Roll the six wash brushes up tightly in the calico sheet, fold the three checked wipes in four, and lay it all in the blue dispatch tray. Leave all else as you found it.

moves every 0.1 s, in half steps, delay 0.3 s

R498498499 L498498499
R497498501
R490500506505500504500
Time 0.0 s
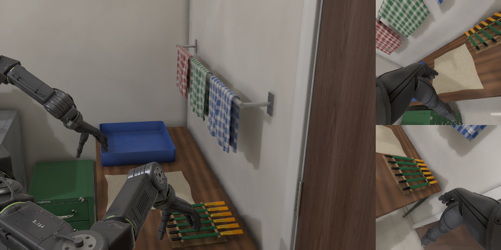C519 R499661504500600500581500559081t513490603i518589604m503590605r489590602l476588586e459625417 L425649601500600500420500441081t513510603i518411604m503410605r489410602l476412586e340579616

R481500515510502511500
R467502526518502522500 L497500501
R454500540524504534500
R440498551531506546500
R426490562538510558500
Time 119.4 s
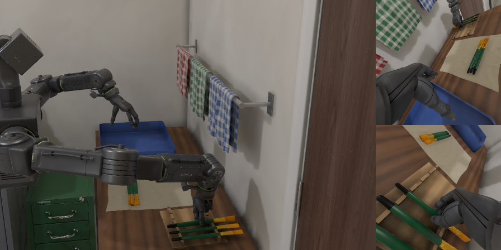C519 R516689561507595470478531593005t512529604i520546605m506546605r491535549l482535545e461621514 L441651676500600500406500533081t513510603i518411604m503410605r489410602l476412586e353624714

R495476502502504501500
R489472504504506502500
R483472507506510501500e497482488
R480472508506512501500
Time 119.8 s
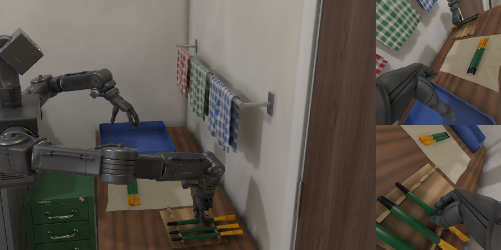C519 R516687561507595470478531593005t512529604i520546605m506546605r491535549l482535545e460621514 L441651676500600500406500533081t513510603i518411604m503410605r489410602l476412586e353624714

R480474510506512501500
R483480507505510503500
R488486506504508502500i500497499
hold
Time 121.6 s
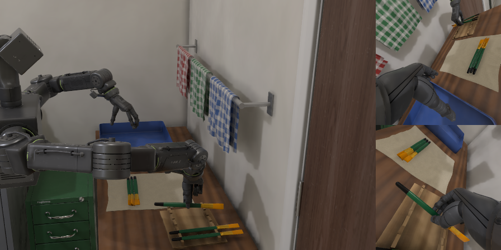C519 R505679571500597477504523597005t513529605i520547605m506547605r491535549l482535545e457613506 L441651676500600500406500533081t513510603i518411604m503410605r489410602l476412586e353624714

R456490545507532499500
R453496546508534497500
R453498546509536495500
R451500547509538495500e500476518
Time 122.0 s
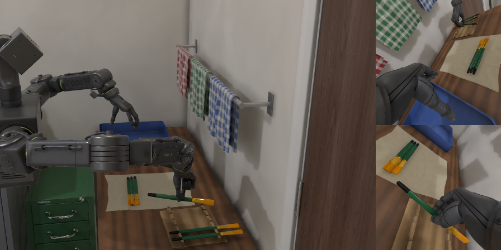C519 R498677579497598481522519596005t513529605i520547605m506547605r491535549l482535545e456609506 L441651676500600500406500533081t513510603i518411604m503410605r489410602l476412586e353623714

R451502547508540493500e505492518
R449504546508540493500e508504520
R451504547509540491500
R451504547511540492500
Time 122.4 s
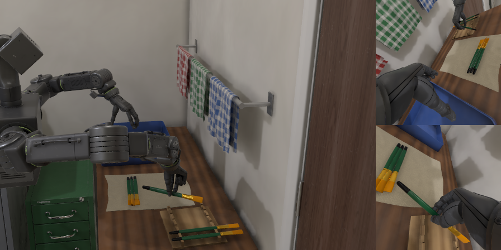C519 R491677587496599486541515590005t513529605i520547605m506547605r491535549l482535545e456604508 L441651677500600500406500533081t513510603i518411604m503410605r489410602l476412586e353624714

R450504549509540491500
R450504549509540491500
R450504549509540491500
R451506547511540492500e517512566
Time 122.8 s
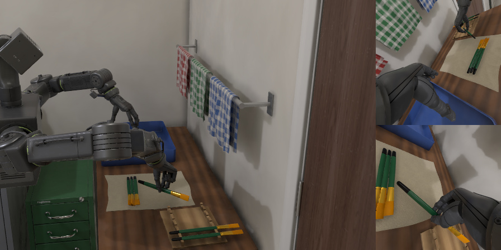C519 R483678595498600491560509579005t513529605i520547605m506547605r491535549l482535545e457604512 L441651676500600500406500533081t513510603i518411604m503410605r489410602l476412586e353624714

R451504547511540492500e515510574
R451504547509540491500e513500584
R450502549509540491500e509498591
R450504549509540491500e504492602
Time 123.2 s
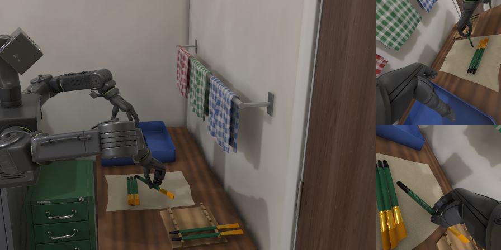C519 R475679603501600495577502564005t513529605i520547605m506547605r491535549l482535545e460606520 L441651677500600500406500533081t513510603i518411604m503410605r489410602l476412586e353624714

R449504546508540493500e495484607
R452506544508538493500e488478608
R457508539506534492500e483480605
R465510532505528494500e481484591
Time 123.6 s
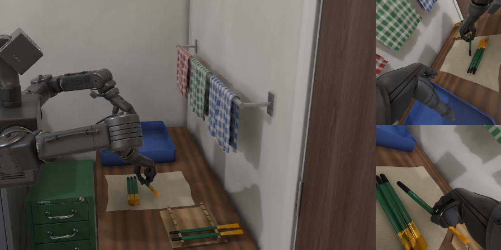C519 R467680612506600499589495545005t513529605i520547605m506547605r491535549l482535545e462605534 L441651677500600500406500533081t513510603i518411604m503410605r489410602l476412586e353624714

R473514525504522495500e482492574
R481518515503516499500e485496555
R488520512500512500500e487500545
R489520508500508500500e486496538
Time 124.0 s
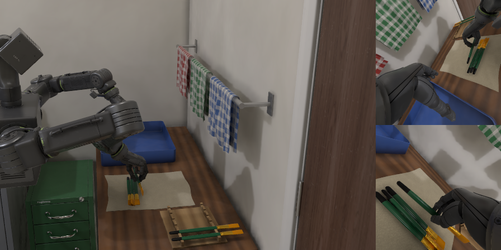C519 R461681619510600501596490526005t513529605i520547605m506547605r491535549l482535545e459602551 L441651677500600500406500533081t513510603i518411604m503410605r489410602l476412586e353624714

R491520509500508500500e487498536
R492520507500506500500e490504531
R492518507500506500500
R494514504
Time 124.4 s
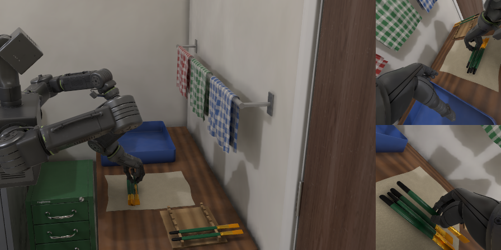C519 R458684622510599501598489518005t513529605i520547605m506547605r491535549l482535545e457601559 L441651677500600500406500533081t513510603i518411604m503410605r489410602l476412586e353624714

R495508502500504500500
hold
hold
hold
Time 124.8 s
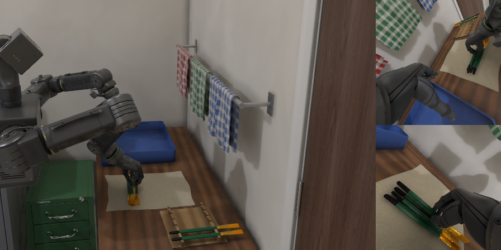C519 R457688623511599501598489515005t513529605i520547605m506547605r491535549l482535545e456602564 L441651677500600500406500533081t513510603i518411604m503410605r489410602l476412586e353624714

R499500497
hold
R499502497
R499502497t500506498
R499504497t500502500i500499500m500499500
Rt500499500i500501500m500501500
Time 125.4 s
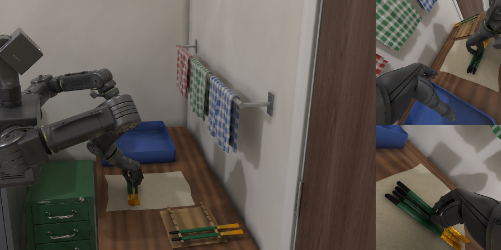C519 R457688623510599501599490514005t513529605i520547605m506547605r491535549l482535545e456603564 L441651677500600500406500533081t513510603i518411604m503410605r489410602l476412586e353624714

Rt500499500i500502500m500501500
Rt500498500i500502500m500502500
Ri500502500
Rm500503500r500500501l500500501
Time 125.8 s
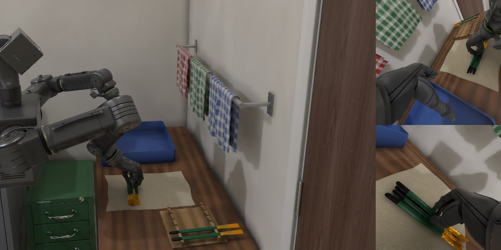C519 R457689623510599501599490514008t513528605i520548605m506548606r491535549l482535545e456603564 L441651677500600500406500533081t513510603i518411604m503410605r489410602l476412586e353624714

Rt500501500i500501500l500499502
Rt500500499i500502500m500503500r500500503l500499503
Rt500498500i500504500m500503500l500500502
Rt500498500l500500501
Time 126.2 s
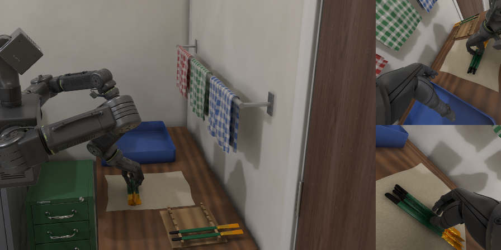C519 R457689623510599501599490514011t513526605i520550605m506550606r491535550l482535545e456603564 L441651677500600500406500533081t513510603i518411604m503410605r489410602l476412586e353624714

Rr500500502l500500501
hold
hold
R498498499r500500501l501500501
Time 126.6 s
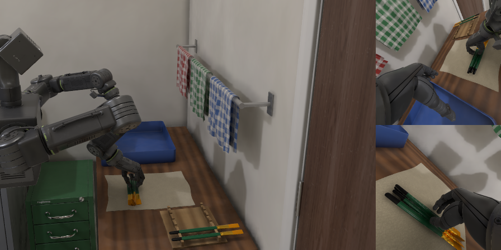C519 R457689623510599501599490514016t513525605i520554605m506553606r491535553l481534548e456603564 L441651677500600500406500533081t513510603i518411604m503410605r489410602l476412586e353624714

R498496499
R499492497t500499500i500501500m500501500r500499501
R499484497l500499501
R500476496t500498500i500501500m500502500
R501470494500498500500e496472489
R504468491501496503500i500501500r500500501e494464486
R510470485500492504500t500499500e498464472
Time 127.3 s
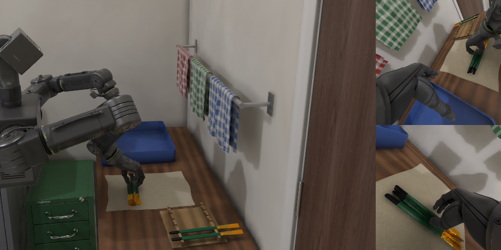C519 R457688623510599501599490514017t512525605i520555605m506554606r491534555l482534549e456603564 L441651677500600500406500533081t513510603i518411604m503410605r489410602l476412586e353624714

R517472479499486506500m500501500e502468459
R521474475498482508500
R526476473498480508500t500499500i500501500
R527478471497478510500
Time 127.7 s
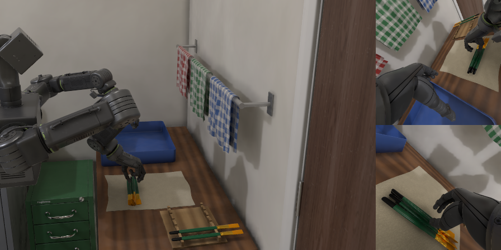C519 R457683622509600501598491515020t512523605i520556605m506555606r491534556l482533550e455598562 L441651677500600500406500533081t513510603i518411604m503410605r489410602l476412586e353624714

R528478469497476510500t500499500m499501500e511494427
R528478469497476510500e509498427
R528478469497478510500t500499500i500501500
R527480471497480510500
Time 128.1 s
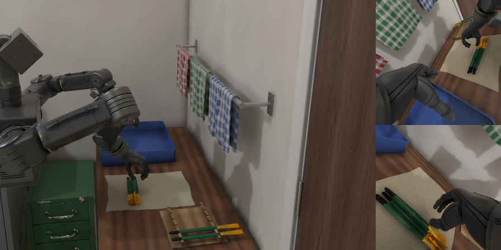C519 R461679618505600501596495526022t512522605i520556605m506556606r491534556l482533550e456594552 L441651677500600500406500533081t513510603i518411604m503410605r489410602l476412586e353624714

R524482474497482510500
R518486482499486506500
R511490486500490504500
R506494492499494502500
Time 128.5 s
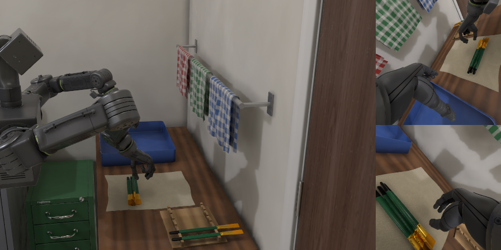C519 R466676614499600499592501538023t512521605i520557605m505557606r491534556l482533550e457593541 L441651677500600500406500533081t513510603i518411604m503410605r489410602l476412586e353624714

hold
hold
hold
hold
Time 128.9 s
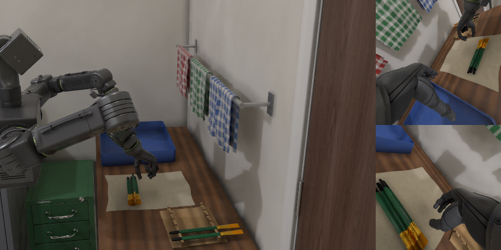C519 R468674611496600498589505545024t512521605i520557605m505557606r491534556l482533550e457592535 L441651677500600500406500533081t513510603i518411604m503410605r489410602l476412586e353624714

R502500492500496500500
R508500484500492500500
R517500468499484502500
R526498455496478503500
R536500440496470505500
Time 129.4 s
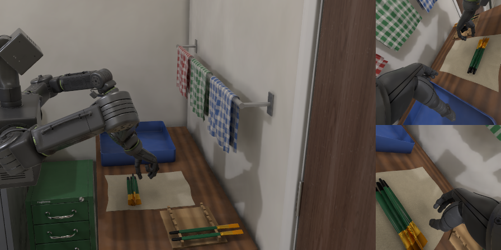C519 R469674611496600498589505545024t512521605i520557605m505557606r491534556l482533550e457592535 L441651677500600500406500533081t513510603i518411604m503410605r489410602l476412586e353624714

R542500431496464505500e494522411
R547500425496462505500e494540402
R548500423494460504500e491544404
R549500421494460504500e486540413
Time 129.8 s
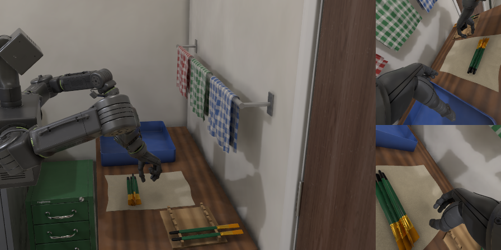C519 R472674605495600496583507555024t512521605i520557605m505557606r491534556l482533550e457593527 L441651677500600500406500533081t513510603i518411604m503410605r489410602l476412586e353624714

R548500423494460504500e485542422
R548500423495458502500
R546500422495458502500
R546500422494458504500
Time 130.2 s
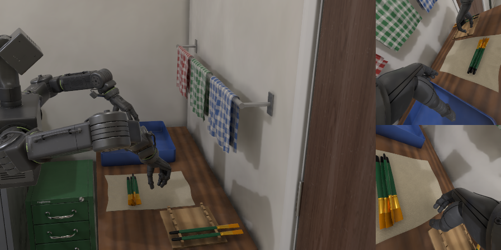C519 R480675593493599491569511571024t512521605i520557605m505557606r491534556l482533550e455599511 L441651676500600500406500533081t513510603i518411604m503410605r489410602l476412586e353624714

R546500422494460504500
R547500425494458504500
R547500425494458504500
R548502428494458504500
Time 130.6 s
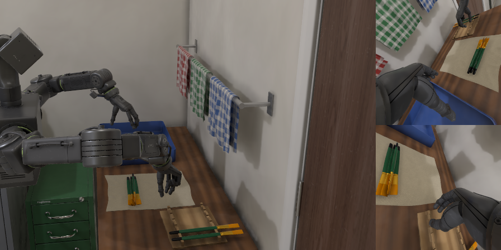C519 R488675580494599487551515585024t512521605i520557605m505557606r491534556l482533550e452605500 L441651676500600500406500533081t513510603i518411604m503410605r489410602l476412586e353624714

R546504431494460504500
R547508443493460501500
R548512452493462501500
R547516463491462500500
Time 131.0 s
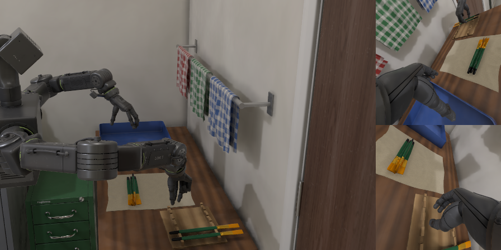C519 R496675568495598482530519594024t512521605i520557605m505557606r491534556l482533550e451610495 L441651676500600500406500533081t513510603i518411604m503410605r489410602l476412586e353624714

R546518469489462499500e525514541
R547520472489464499500e525512545
R548520474490464497500
R545522475492466498500
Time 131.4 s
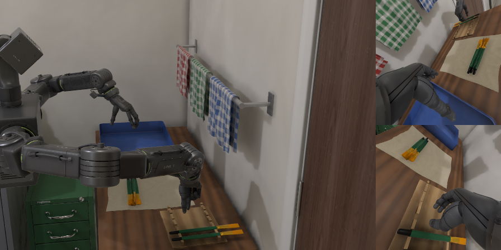C519 R505677559498597478508523597024t512521605i520557605m505557606r491534556l482533550e453614497 L441651676500600500406500533081t513510603i518411604m503410605r489410602l476412586e353624714

R540522477492470498500
R528524483494478499500
R519524487496484498500
R511524492
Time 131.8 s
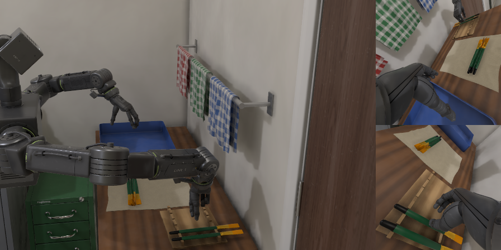C519 R513680555503596472488528595024t512521605i520557605m505557606r491534556l482533550e457617505 L441651676500600500406500533081t513510603i518411604m503410605r489410602l476412586e353624714

R506524496498496499500
R503524499
R501520498
R501516498
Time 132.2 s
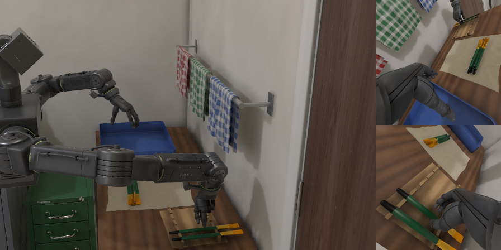C519 R517685552506595471478530593024t512521605i520557605m505557606r491534556l482533550e459620509 L441651676500600500406500533081t513510603i518411604m503410605r489410602l476412586e353624714

R498510499
hold
hold
hold
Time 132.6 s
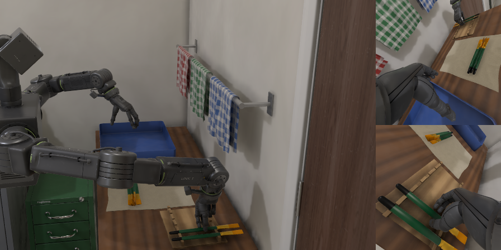C519 R518688552507595470478531593024t512521605i520557605m505557606r491534556l482533550e459622511 L441651676500600500406500533081t513510603i518411604m503410605r489410602l476412586e353624714

Rt500504500i500497500m500496500
Rt500506500i500495500m500494500
Rm500494500
Rt500505500i500495500m500494500
Rt500505500i500495500m500494500
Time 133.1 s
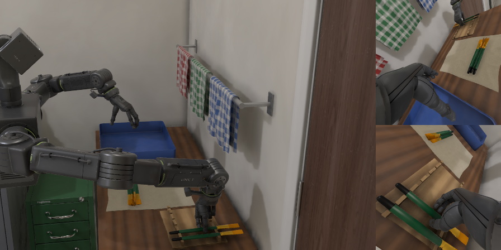C519 R518689552507595470478531593022t512522605i520557605m505556606r491534556l482533550e460622511 L441651676500600500406500533081t513510603i518411604m503410605r489410602l476412586e353624714

Rt501500500i500495500m500494499
Rt500499500i499494500m500498499
Ri499494500
Ri500494500
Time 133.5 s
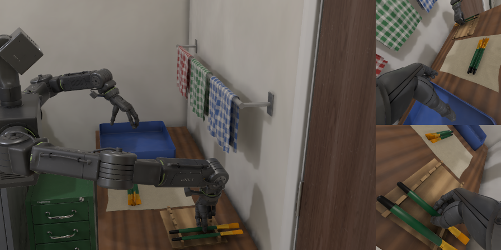C519 R518689552507595470478531593009t512528605i520551605m505549606r491534556l482533550e460622511 L441651676500600500406500533081t513510603i518411604m503410605r489410602l476412586e353624714

Rt501508498i500499499m500497499r500500499
Rt501510497i499498498m500496498r500500497l501500498
hold
Rt501509498i499496498m500495499
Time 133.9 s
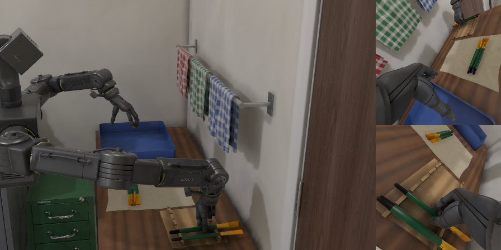C519 R518689552507595470478531593007t512526605i520545606m505547605r491534556l482533550e460622511 L441651676500600500406500533081t513510603i518411604m503410605r489410602l476412586e353624714

Rt500508498i499495498r500500498l500500498
Rr500500498
Rr500500498l500500498
hold
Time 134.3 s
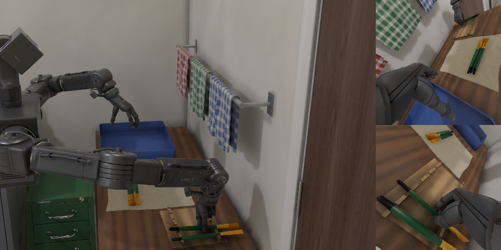C519 R518689552507595470478531593004t513529604i520546606m505546605r491534553l482533548e460622511 L441651676500600500406500533081t513510603i518411604m503410605r489410602l476412586e353624714

Rr500501498l501501498
hold
hold
R498498499
R498494499
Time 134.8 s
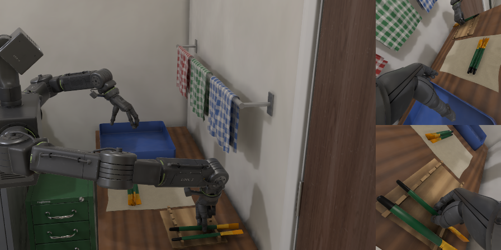C519 R518689552507595470478531593004t513529605i520545605m505545606r492535550l482534545e460622511 L441651676500600500406500533081t513510603i518411604m503410605r489410602l476412586e353624714

R498488499
R496484498501500498500
R496480500501502498500i499496499m500495497r500501499
R492476503503504499500
R486472506504508500500
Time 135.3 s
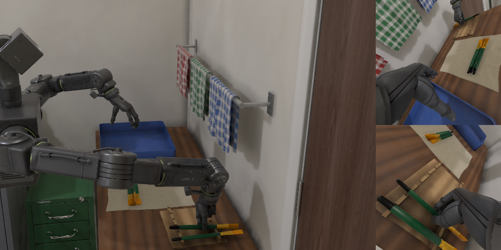C519 R518688552507595470478531593004t513529605i520545605m505545606r492535550l482534544e460622511 L441651676500600500406500533081t513510603i518411604m503410605r489410602l476412586e353624714

R482472509506512501500
R480472510508512502500e493480483
R482478509506512501500e494484486
R486482506
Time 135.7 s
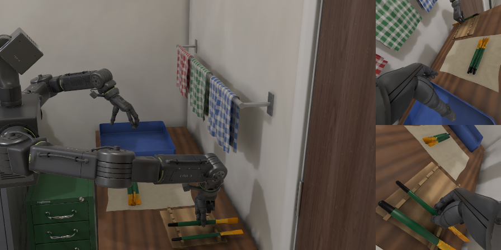C519 R517684553506596471481530594004t513529605i520545606m506545605r492535549l483534544e459620509 L441651676500600500406500533081t513510603i518411604m503410605r489410602l476412586e353624714

R490490502504506502500
R496494500
hold
hold
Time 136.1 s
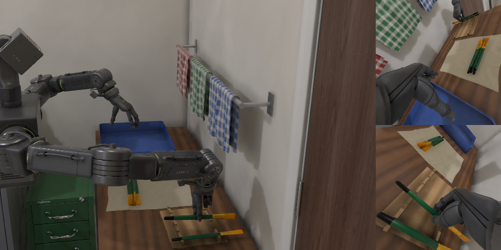C519 R514681555504596474486527595004t513529605i520545606m506545605r492535549l483534544e457617506 L441651676500600500406500533081t513510603i518411604m503410605r489410602l476412586e353624714

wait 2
R494498504500502500500
R489496510500506500500
R481494522503512499500
R474492532503518499500
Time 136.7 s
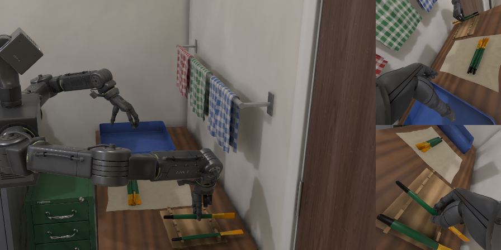C519 R514681555503597475487525596004t513529605i520545606m506545605r492535549l483534544e457617505 L441651676500600500406500533081t513510603i518411604m503410605r489410602l476412586e353624714

R464492543505524498500
R458490551507528499500
R456488554507530499500e493476492
R454488558506532501500
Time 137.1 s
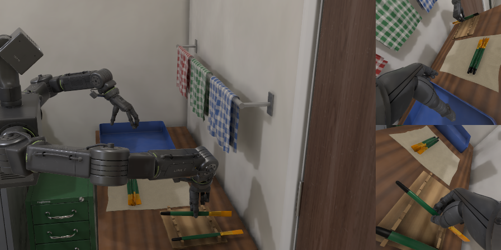C519 R511680559502597475494525597004t513529605i520545606m506545605r492535549l483534544e456617504 L441651676500600500406500533081t513510603i518411604m503410605r489410602l476412586e353624714

R454488558506532501500
R454490558506532501500
R453490557507532499500
R452492554507532499500
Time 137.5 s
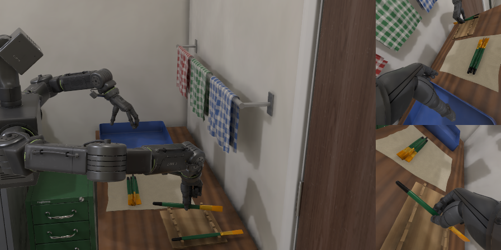C519 R504678568498598478511522597004t513529605i520545606m506545605r492535549l483534544e455613502 L441651676500600500406500533081t513510603i518411604m503410605r489410602l476412586e353624714

R449494555505534498500
R450496554505536498500e502462523
R447500554503538499500e504464529
R445502554503540499500e508478530
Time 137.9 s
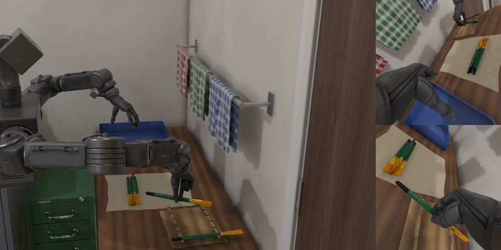C519 R497677577495598482528518594004t513529605i520545606m506545605r492535549l483534544e455609503 L441651676500600500406500533081t513510603i518411604m503410605r489410602l476412586e353624714

R445504554503540499500e509486531
R445502554504540497500
R446502552504540497500
R446502552504542497500
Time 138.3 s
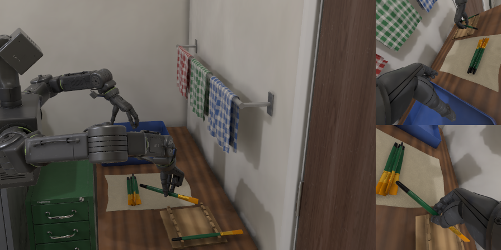C519 R488677586493599484548517586004t513529605i520545606m506545605r492535549l483534544e455604507 L441651677500600500406500533081t513510603i518411604m503410605r489410602l476412586e353624714

R445504554503542499500
R445504554503542499500
R444504553503540499500
R444504551504540497500t501507498i500497498
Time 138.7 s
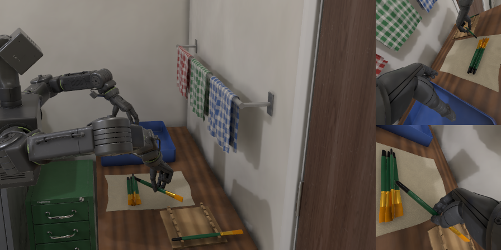C519 R479678595491599488566515573004t513529605i520545606m506545605r492535549l483534544e457601513 L441651677500600500406500533081t513510603i518411604m503410605r489410602l476412586e353624714

R444504551504540497500e510496580
R444504551504540497500
R445504554504540497500e502492592
R446504552503540499500e497492594
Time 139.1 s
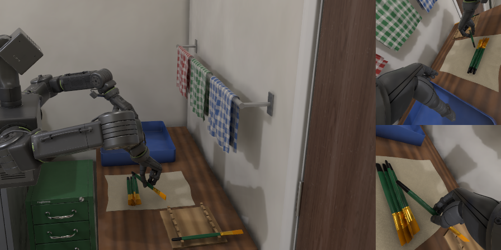C519 R470679604490599491581514556004t513529605i520545605m506545605r492535549l483534544e459601524 L441651677500600500406500533081t513510603i518411604m503410605r489410602l476412586e353624714

R448504548503538499500e493494592
R452506544503534499500
R461510535501528498500
R472514526501522498500
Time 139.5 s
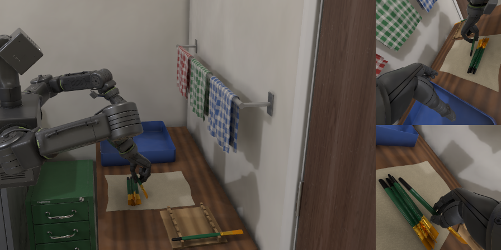C519 R462680613489599495592512537004t513529605i521545605m506545605r492535549l483534544e460600538 L441651677500600500406500533081t513510603i518411604m503410605r489410602l476412586e353624714

R481518517501516498500e494508544
R486520511500512500500e493504537
R489520508500508500500e494504531
R489520508500508500500e496510527
